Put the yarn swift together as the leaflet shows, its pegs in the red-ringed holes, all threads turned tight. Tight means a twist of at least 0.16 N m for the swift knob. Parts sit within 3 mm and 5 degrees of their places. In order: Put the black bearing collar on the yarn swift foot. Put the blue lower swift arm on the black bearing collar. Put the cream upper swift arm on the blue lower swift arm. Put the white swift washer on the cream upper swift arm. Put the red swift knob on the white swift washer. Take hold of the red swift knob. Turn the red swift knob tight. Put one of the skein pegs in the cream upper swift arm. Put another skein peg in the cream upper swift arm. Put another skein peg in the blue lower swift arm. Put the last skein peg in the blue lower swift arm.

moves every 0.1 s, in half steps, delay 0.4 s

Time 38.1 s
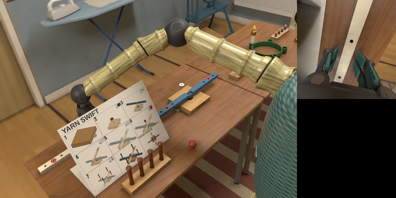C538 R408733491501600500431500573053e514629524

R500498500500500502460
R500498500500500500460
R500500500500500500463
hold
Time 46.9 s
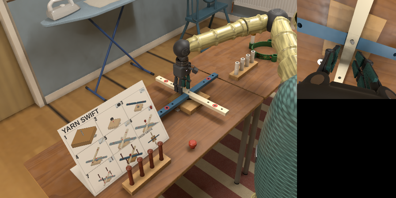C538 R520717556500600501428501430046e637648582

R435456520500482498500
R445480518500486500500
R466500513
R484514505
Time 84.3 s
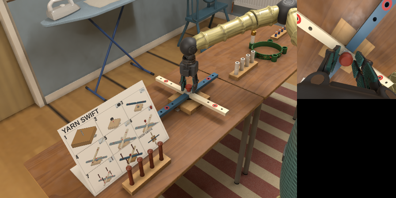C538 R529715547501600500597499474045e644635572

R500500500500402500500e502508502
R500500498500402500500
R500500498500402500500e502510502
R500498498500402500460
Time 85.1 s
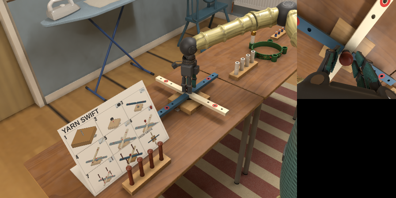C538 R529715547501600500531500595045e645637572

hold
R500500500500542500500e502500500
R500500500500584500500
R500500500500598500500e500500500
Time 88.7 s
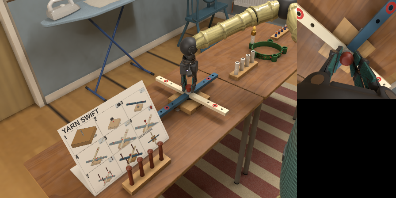C538 R529715548501600500407501537032e643627570

R500498498500420500500e500508502
R500498498500404500500
R500500500500402500500e500510502
R500500500500402500500
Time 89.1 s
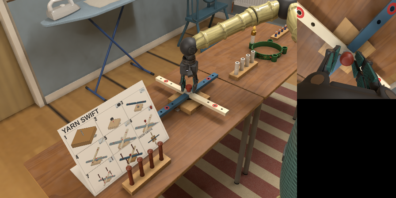C538 R529715547501600500403501524045e643627570

R500500498500402500500e500510502
R498498498500400500500
R500500498500402500500e500510502
R500500500500402500500
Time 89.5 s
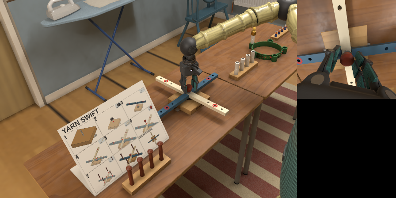C538 R529715548501600500412501452045e644629570

R500498500500402500500e504514504
R500496498500402500500
R500500498500402500500
R498500500500402500500e500510502
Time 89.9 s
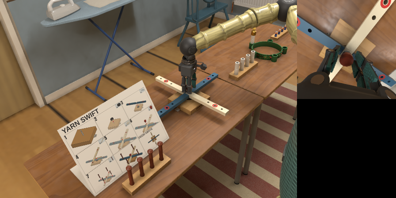C538 R529715547501600500470500405045e644631571

R500500500500402500500
R502500500500402500500
R500498498500400500500e502508502
R498498498500400500500
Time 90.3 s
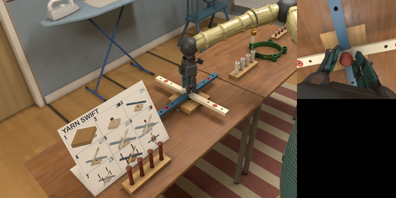C538 R528715547501600500543499410045e644633571

R500500500500402500500e502510502
R500500498500402500500
R500500498500402500500e502508502
R500498498500402500500
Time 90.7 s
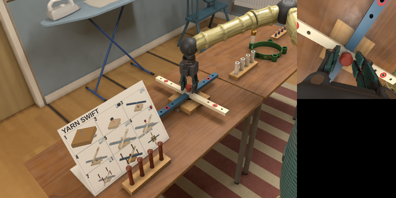C538 R529715548501600500596499474045e644634572

R500500498498402500500e504510502
R500500500498402500500
R500500500500402500500
R500498498500404500460e502508502
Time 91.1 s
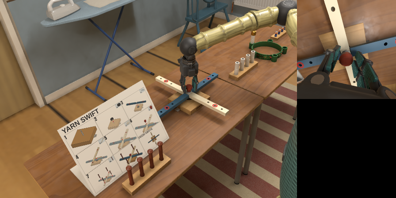C538 R529715547501600500592499538045e644636572

R500498498500436500460
R500500500500476500460
R500500500500496500490
R500500500500500500490
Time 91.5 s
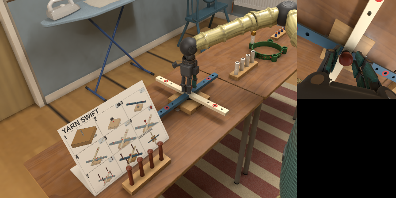C538 R529715547501600500536500593035e645637572

R500500500500500500490
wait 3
R500500500500542500500
R500500500500586500500
R500500500500600500500e500494498
R500500502502600500500
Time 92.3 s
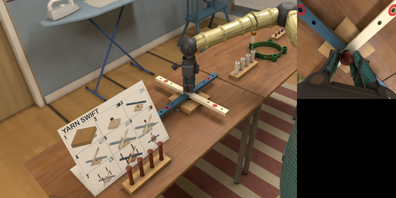C538 R529715547501600500531500595032e645638572

R500500502502600500500e500498500
R500500502502600500500
R500500502500600500500
R500500502500600498500e496494498
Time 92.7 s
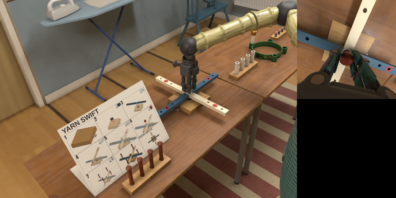C538 R529715547501600499579499561032e644636572

R502500502502602498500
R502500502502602500500e502498500
R502500502502600498500
R504500502500600498500
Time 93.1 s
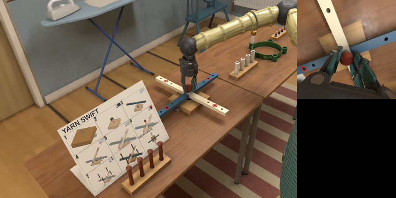C538 R528715547501600499600499490032e644635572

R504500502500600498500e500494498
R504500500500600498500
R504500500500600498500e496492498
R504500500500600498500
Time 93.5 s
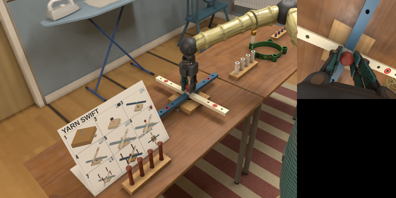C538 R528715547500600499558499418032e644633571

R504500500500602498500e496492498
R504500498500602498500
R504500498500600498500e498494498
R504500498500600498500
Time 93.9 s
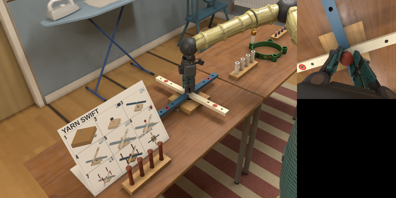C538 R528715547500600500486500401032e644631571

R504500498500600498500e498492498
R504500498500600498500
R502500496500600498500e496492498
R502500496500600498500
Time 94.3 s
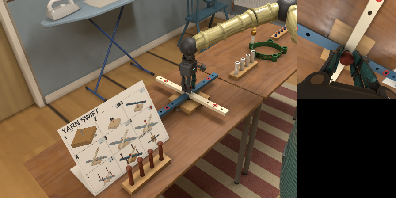C538 R528715548500600500428500431032e644629570

R502500496500600498500e498492498
R502500496500600498500
R502502496500600500500e498492498
R500502496500584498500
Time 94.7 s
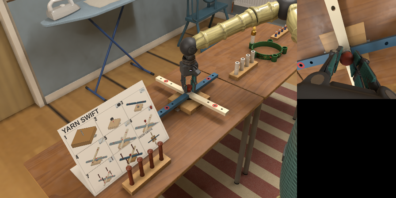C538 R528715548501600500400501499032e643627570

R500500498498562498500
R500500498500542500500
R500500498500528500500
R500500498500516500500e502506502
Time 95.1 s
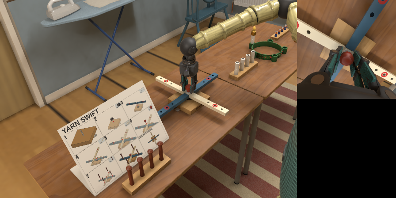C538 R529715548501600500426500567032e642625569

R500500498500508500500
R500500498498506500500
hold
hold
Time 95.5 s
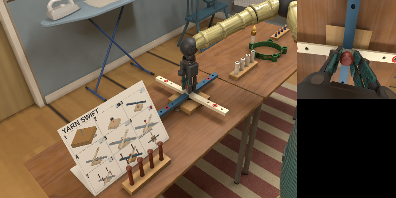C538 R529715548501600500447500585032e642625569

R498500498500502500513
R498500498500494500500
R500500498498460500500
R500500498498422500500e500508502
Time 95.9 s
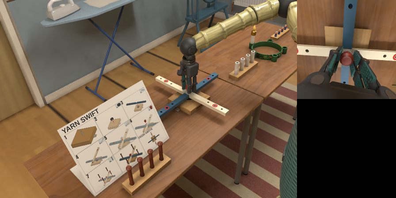C538 R529715548501600500449500586032e643625569

R500500500500406500500
R500498500500404500500e504514504
R500498498500402500500
R500500500500402500500e504514504
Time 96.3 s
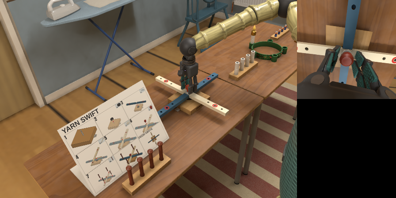C538 R529715547501600500425501566045e643626569

R498498500500402500500
R500500498500410500460
R500500498500444500460
R500500498500482500460
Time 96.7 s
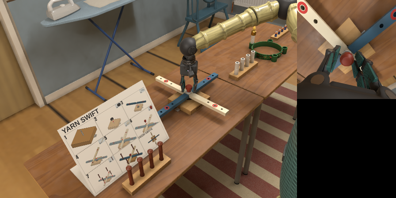C538 R529715547501600500400501498045e643628570

R502500500500498500490
R502500500500500500490e502508502
R500500500500500500490
hold
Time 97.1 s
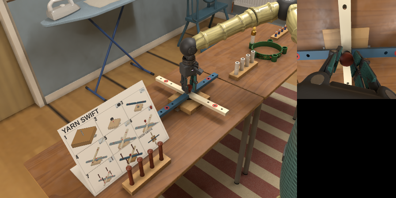C538 R528715547501600500410501456032e643628570

hold
hold
R502500500500504500500
R502500500500510500500
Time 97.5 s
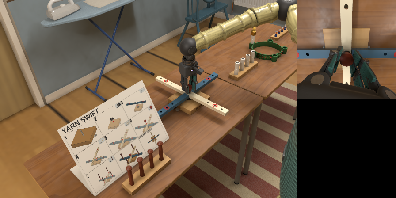C538 R528715547501600500410501456032e643629570

R502500500500526500500
R502500500500540500500
R502500500500536500500
R502500498500526498500
R500500500500518498500
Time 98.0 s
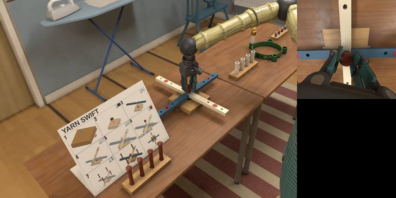C538 R528715547501600500407501463032e643629570

R500500500500512500500e502508502
hold
hold
R502500500500504500520
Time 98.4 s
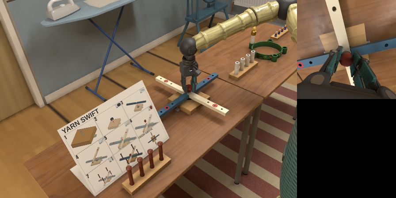C538 R528715547501600499402501481032e643628570

hold
hold
hold
R498494498
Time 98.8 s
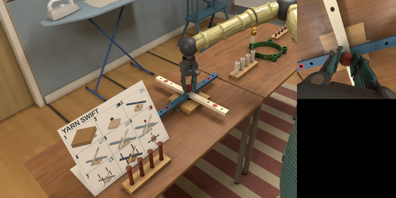C538 R529715547501600499402501482035e643629570

R500470498
R498444492502498500500
R485432464502494500500
R470438433500490500497e464468489
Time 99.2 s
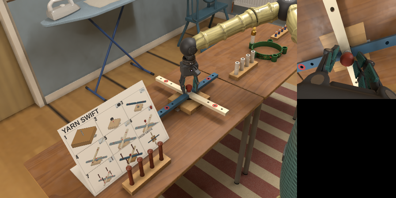C538 R529715547501600499401501483052e643629570

R459454415500486500500e446468486
R457468407500484498500e434466484
R457476403500484500500e429468480
R455480399498484500500e429470478
